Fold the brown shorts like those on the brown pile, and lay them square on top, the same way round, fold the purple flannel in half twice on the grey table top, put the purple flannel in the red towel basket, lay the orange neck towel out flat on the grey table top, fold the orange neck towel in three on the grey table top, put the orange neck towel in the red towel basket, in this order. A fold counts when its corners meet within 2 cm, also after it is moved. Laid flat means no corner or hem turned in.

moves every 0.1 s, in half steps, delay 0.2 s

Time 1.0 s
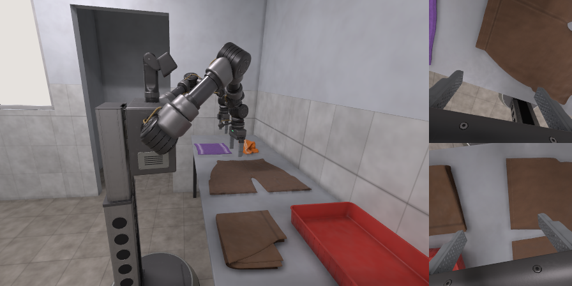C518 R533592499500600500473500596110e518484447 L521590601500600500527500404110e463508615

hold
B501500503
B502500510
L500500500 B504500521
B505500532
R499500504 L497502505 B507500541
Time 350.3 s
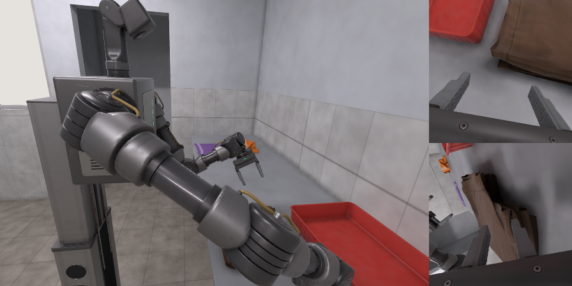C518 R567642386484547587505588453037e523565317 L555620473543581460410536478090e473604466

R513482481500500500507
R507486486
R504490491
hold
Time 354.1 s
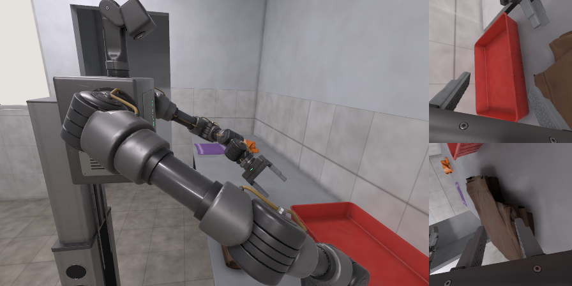C518 R570637380484547587505588453044e524562315 L563601419568555452447582519090e498568516

L436564537512494561500e536428485
L442556559520486557500e532430485
L450546573525478552500e527434484
L455536582526474548500e524438485
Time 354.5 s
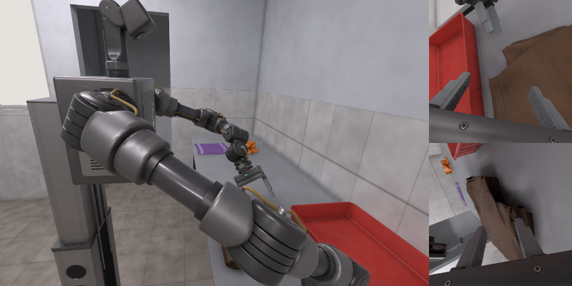C518 R570637380484547587505588453044e524562315 L550615420541577452420556522090e505554514

L462526585527470543500e521440483
L468516586528468537500e516446489
L472506583529468531500e514452487
L477498576526470525500e512458487
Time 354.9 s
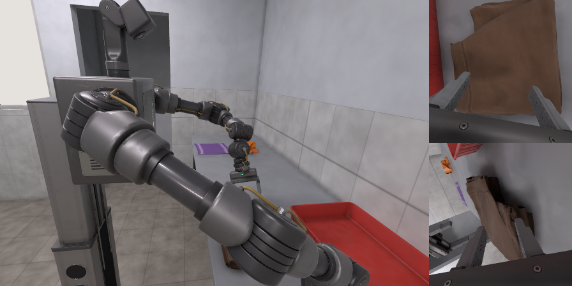C518 R570637380484547587505588453044e524562315 L541623435519594471404524513090e509543512

L481494567524472520500e510464488
L484492554520476516500e508472488
L488492543516480511500e506476491
L492494532512486508500e505482493
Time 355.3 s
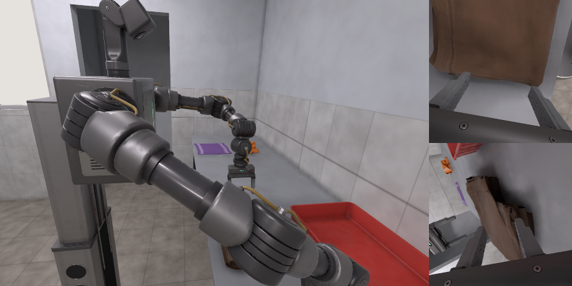C518 R570637380484547587505588453044e524562315 L536623451506599490400505495090e511534510

L496496519507492505500
L498496509
hold
hold
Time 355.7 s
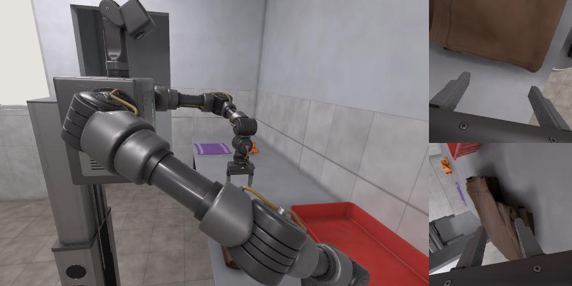C518 R570637380484547587505588453044e524562315 L535622458500600499401500485090e512531509

hold
R498498500498502500500
R496498503496506503500
R495496505493512506500
R491494508487518509500 Le503488495
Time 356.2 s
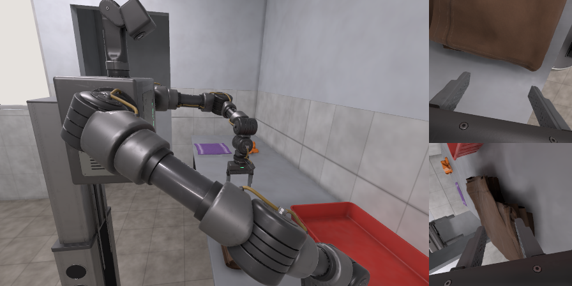C518 R570637380484547587505588453044e524562314 L534622458500600500401500484090e512531509

R488492511484522511500
R486490511482526512505 L500500500502500500496e504484491
R484490511482526514500 Le503490493
R486490513480528514500
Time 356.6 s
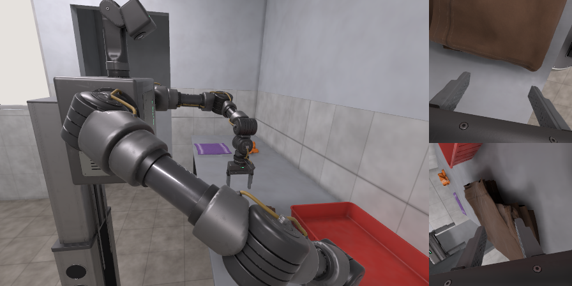C518 R569636382491553584495584447044e521560307 L534622458500600500401500485090e512529509

R486490513480528514500
R486490513480528512500
R486490511482526512500
R484490509482526512505 L498498500500500500496
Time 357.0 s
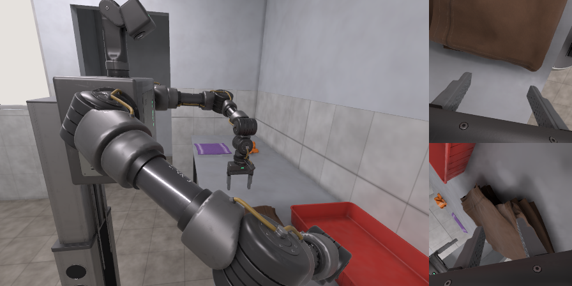C518 R566634384501563578477576439049e518559300 L535622458500600500401500484086e512528508

R484488509480528514500
R484490509480528514500
R484490511480528514500
R484490511480528512500
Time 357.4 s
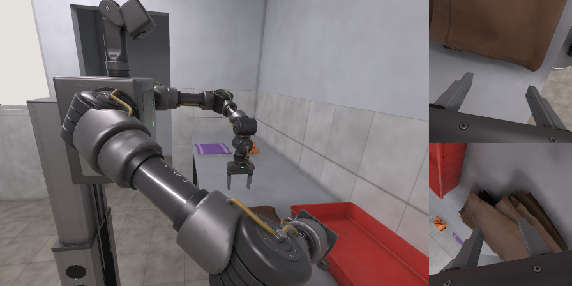C518 R563633386508573568459565436054e517557298 L534622458500600500401500485082e512528508

R484490511480526512500
R482490512480526514506 L500500500500500500496
R482490512480526514500
R482490512480528514500
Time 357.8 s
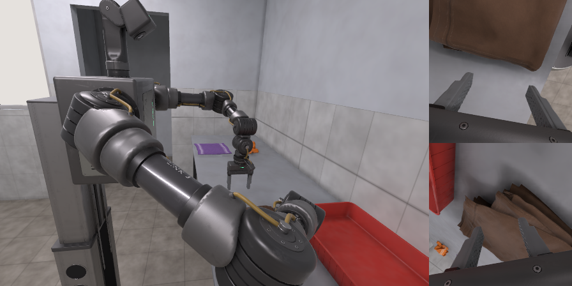C518 R560631388513582556442552437054e519555300 L534622458500600500401500485082e512528508

R482490510480528514500
R482490510480528514500
R482488510480526514500
R482488510480526514505 L500500500500500500496
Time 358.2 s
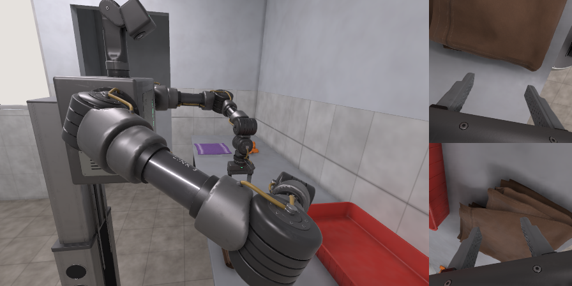C518 R556629390514590542427538443060e523553306 L534622458500600500401500485078e512528508

R481488508480528512500
R479488508480528512500
R480488510480528512500e529470562
R480488510480528514500e530460565
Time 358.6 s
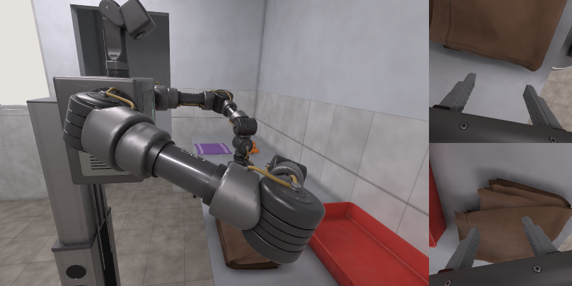C518 R553627392512595528415524454065e529550315 L534622458500600500401500484074e512528508

R480488510480528514500e528452566
R479488508480528514500e524454567
R479488508482524512500e519458562
R483488507484522511505e515460554 L498500500500500500496
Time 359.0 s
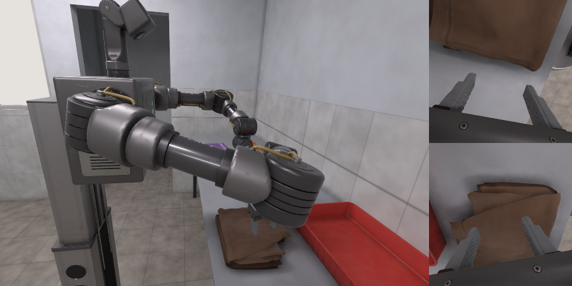C518 R549624394508599513406511469065e534543327 L534622458500600500401500484074e513528508

R489492504489516508500e510468541
R493494504493510506500e508472527
R496498503496504503500
hold
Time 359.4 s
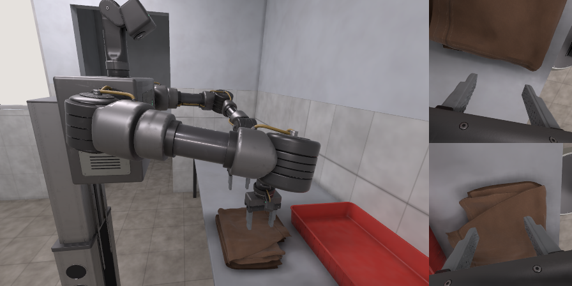C518 R546622395501600502402502483070e537535338 L534622458500600500401500485070e512528508

hold
hold
hold
hold
B500500501
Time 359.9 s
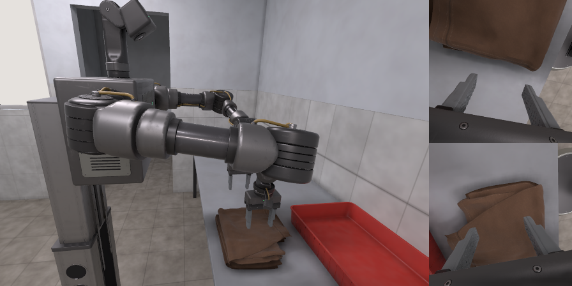C518 R545622395500600500401500484070e537533340 L534622458500600500401500484070e512528508

B500500506
B500500513
R498498500 B500500520
L500500502 B500500526
R498498502 B500500532
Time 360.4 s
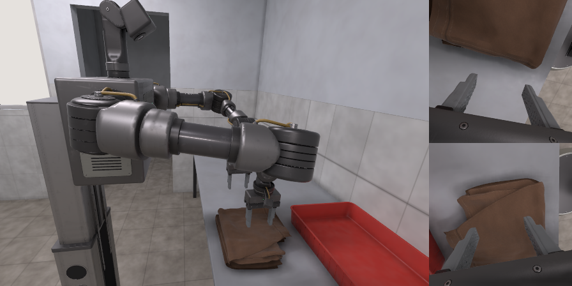C518 R546622398500600500402500482070e539533341 L533622461500600501402500482070e511528510

R500500502 L498500502 B500500539
B500500544
R498500502 B500500550
B500500555
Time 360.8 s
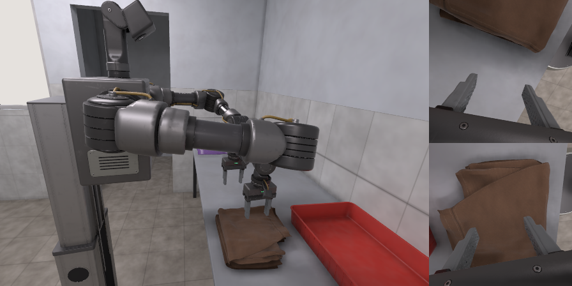C518 R546622412500600500404500472070e544533353 L527622472500600500404500472070e501528518

B500500561
B500500565
B500500569
B500500572
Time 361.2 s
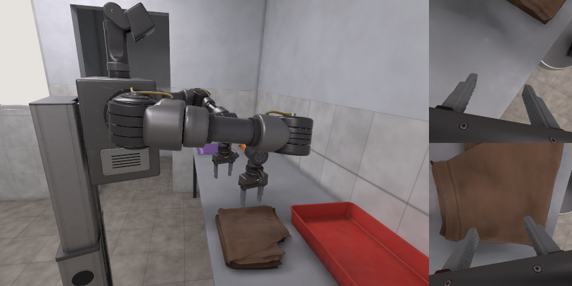C518 R544622433500600500410500457070e552533374 L515622490500600500410500457070e483528530

L498498500 B500500577
R498500502 B500500579
B500500582
L498500500 B500500584
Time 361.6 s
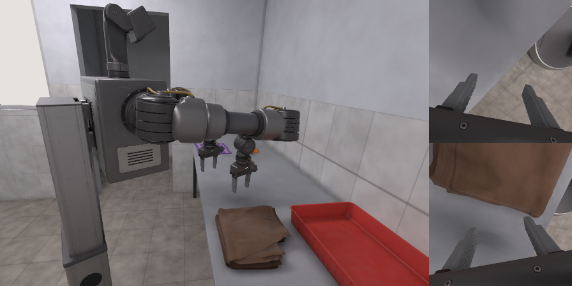C518 R535622461500600500422500438070e556533404 L495622510500600500421500438070e455528542

B500500586
B500500588
B500500588
B500500588
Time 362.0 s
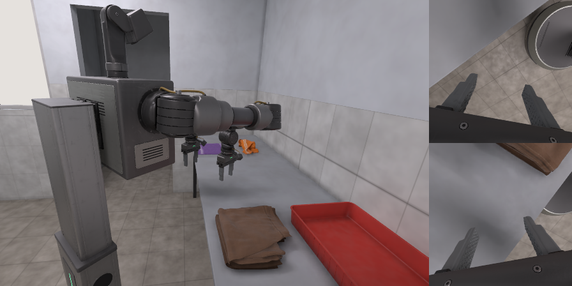C518 R519622489500600500439500421070e553534438 L468622526500600500439500421070e422528548

B500500587
B500500587
B500500584
B500500582
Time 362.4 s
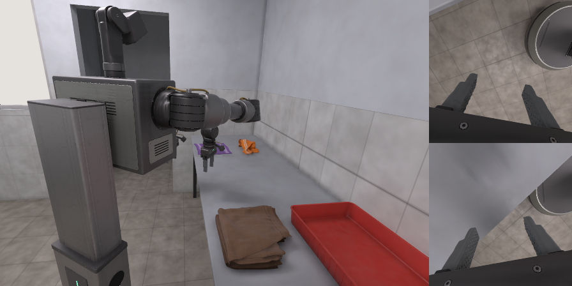C518 R495622512500600500462500408070e541534473 L436622536500600500461500408070e386528545

B500500579
B500500577
B500500574
B500500570
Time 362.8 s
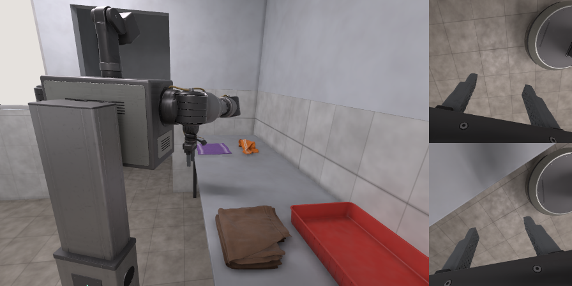C518 R468622528500600500485500401070e522534501 L405622537500600500484500401070e354528533

R502498500 B500500566
B500500561
L502500500 B500500556
B500500550
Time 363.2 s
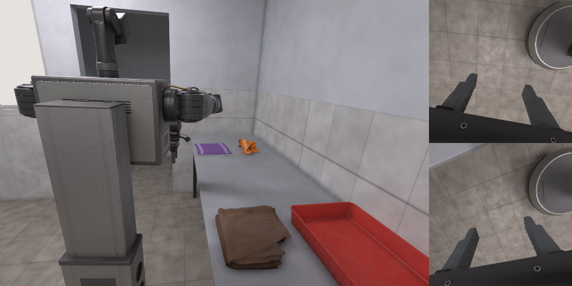C518 R443622536500600500505500400070e501533521 L380622532500600500505500400070e330528518

R502500500 B500500544
L502498502 B500500538
B500500533
R502500500 B500500526
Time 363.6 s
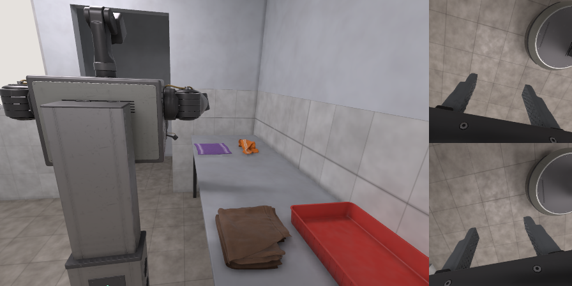C518 R425622539500600500519500402070e483533532 L363622526500600500519500402070e315528504

L502500500 B500500520
R504500499 B500500513
hold
B501500501
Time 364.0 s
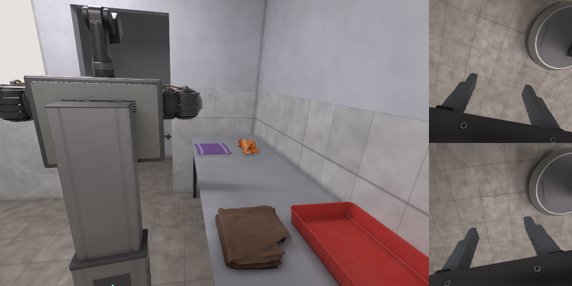C518 R416622539500600500526500404070e473533537 L355622522500600500526500403070e308528495

B505500500
B510500500
B515500499
L499502504 B519500499
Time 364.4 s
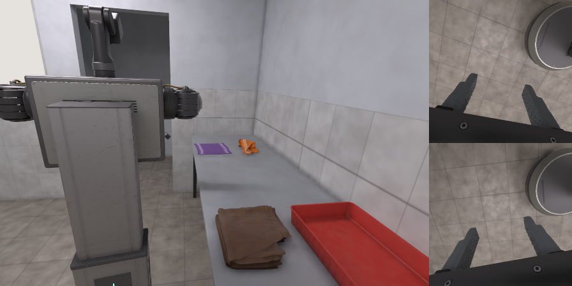C518 R415622540500600500527501404070e472533539 L354622522500600500527500404070e306528495

B524500500
B528500500
B533500500
B537500499
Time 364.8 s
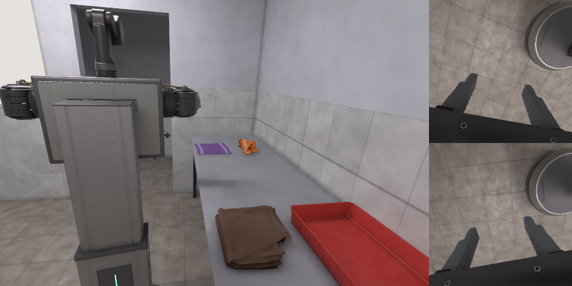C518 R413622549500600500527500404070e470533546 L352622531500600500527500404070e305528502

B541500500
B545500500
B549500500
B552500499
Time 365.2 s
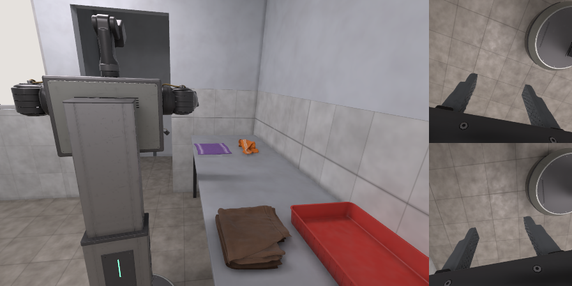C518 R408622564500600500527500404070e466533561 L348622547500600500526500404070e301528517

B555500499
B558500500
B560500500
B564500500
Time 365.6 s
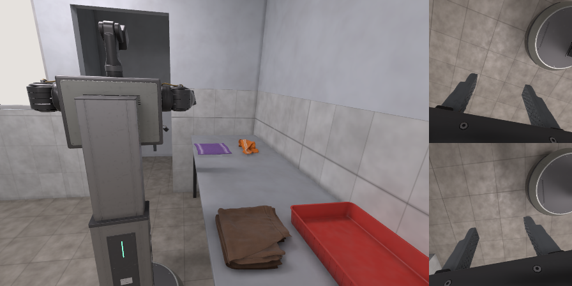C518 R403622586500600500527500404070e460533582 L342622568500600500526500404070e295528538

B567500499
B568500499
B570500500
B571500500
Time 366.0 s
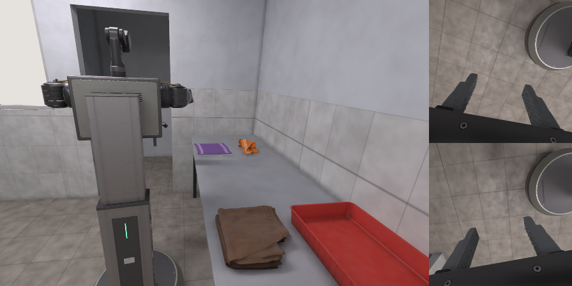C518 R396622612500600500526500404070e453533608 L335622595500600500526500403070e288528564

B572500500
B574500499
B574500499
B574500499
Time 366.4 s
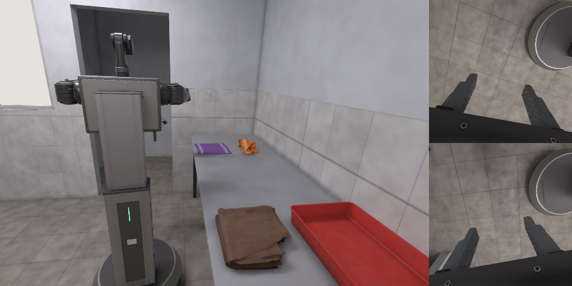C518 R388622642500600500526500404070e445533636 L327622624500600500526500403070e280528593

B574500500
B575500500
B573500500
B572500500
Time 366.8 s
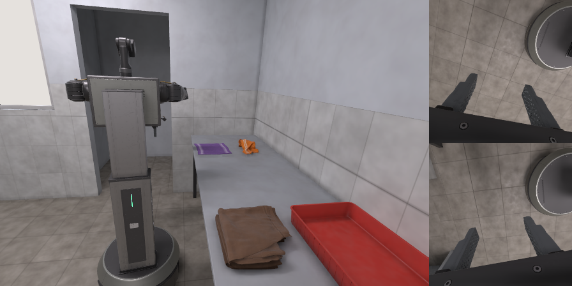C518 R380622672500600500526500404070e437533667 L319622655500600500526500403070e272528624

B570500499
B569500499
B568500499
B565500500
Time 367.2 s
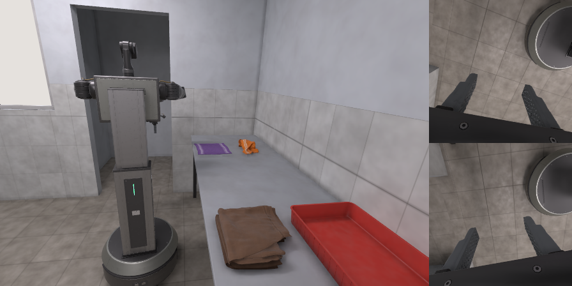C518 R372622702500600500526500403070e429533696 L311622684500600500526500403070e264528653

B563500500
B560500500
B557500500
B554500500
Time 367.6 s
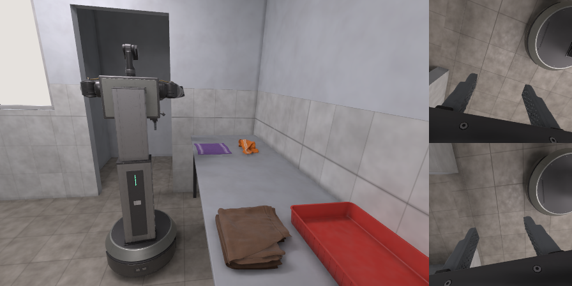C518 R365622728500600500526500403070e422533723 L304622711500600500526500403070e257528681

B551500500
B547500499
B544500499
B540500500
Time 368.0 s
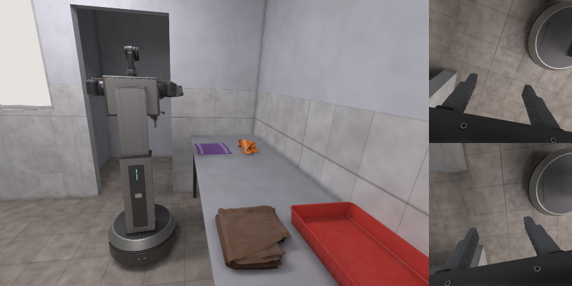C518 R359622750500600500526500403070e416533746 L298622733500600500526500403070e251528703

B535500500
B531500500
B527500500
B522500500
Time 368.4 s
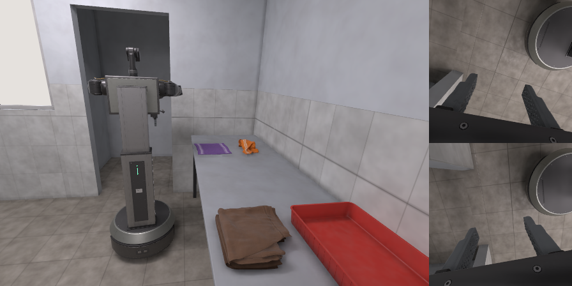C518 R355622766500600500526500403070e412533762 L294622749500600500526500403070e247528720

B518500500
B513500500
B508500500
hold
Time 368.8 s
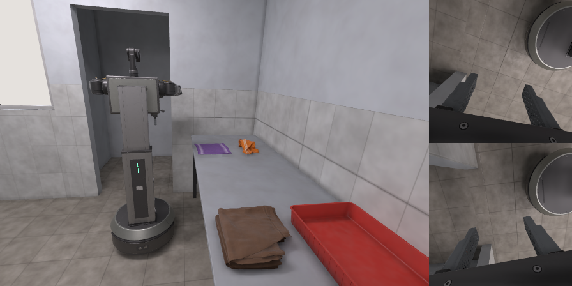C518 R353622775500600500526500403070e410533772 L292622758500600500526500403070e244528730

B501500497
B502500491
B503500484
B504500477
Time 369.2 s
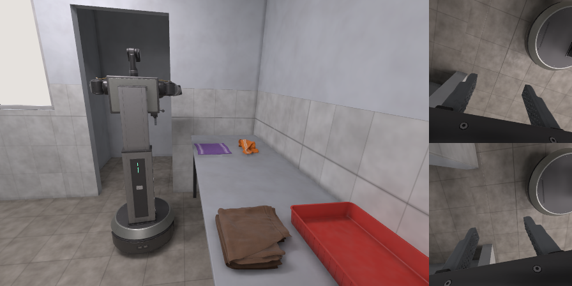C518 R353622776500600500525500403070e409533774 L292622759500600500525500403070e244528732

R502502502 B505500470
L502500502 B507500463
B508500458
R502500500 B509500452
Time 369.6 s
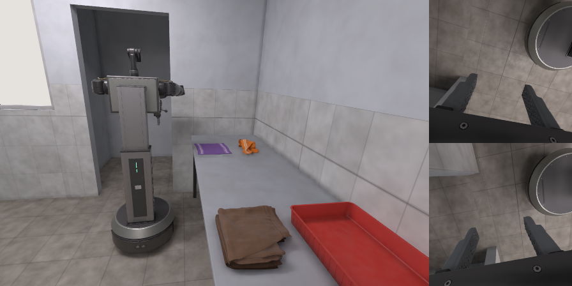C518 R362622777500600500518500402070e417533772 L300622765500600500518500402070e249528740

R502500502 L502500500 B510500445
B511499440
L504500499500502500500 B512499435
B513499431
